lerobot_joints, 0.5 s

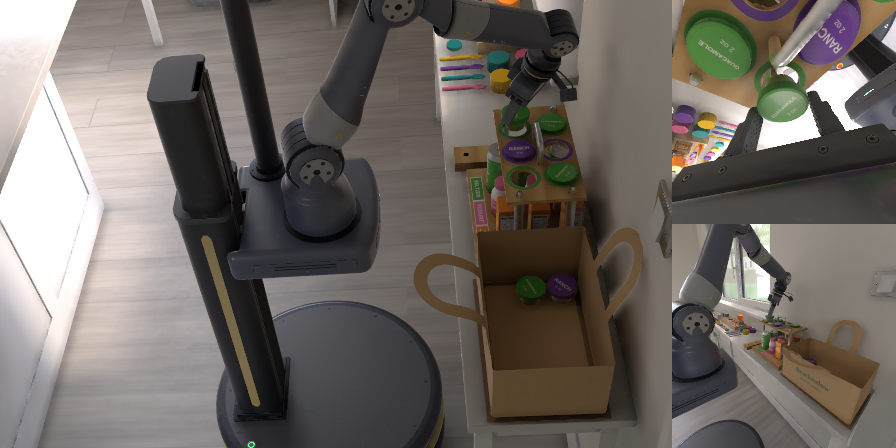R joints -11 34 78 14 83 43, 469 139 244, -28 20 -94, -57 -82 0, 57. Torso joints 497. Base. Camera 256 -1338 1468, -9 69 -72, 99 2 -11
{"j1.pos": -11.4, "j2.pos": 34.2, "j3.pos": 77.6, "j4.pos": 14.5, "j5.pos": 82.8, "j6.pos": 42.8, "grip.pos": 52, "t1.pos": 497.2, "forward.pos": 0.0, "left.pos": 0.0, "turn_left.pos": 0.0}

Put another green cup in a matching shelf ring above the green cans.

{"j1.pos": -11.4, "j2.pos": 35.7, "j3.pos": 79.1, "j4.pos": 14.6, "j5.pos": 79.9, "j6.pos": 42.0, "grip.pos": 50, "t1.pos": 497.2, "forward.pos": 0.0, "left.pos": 0.0, "turn_left.pos": 0.0}
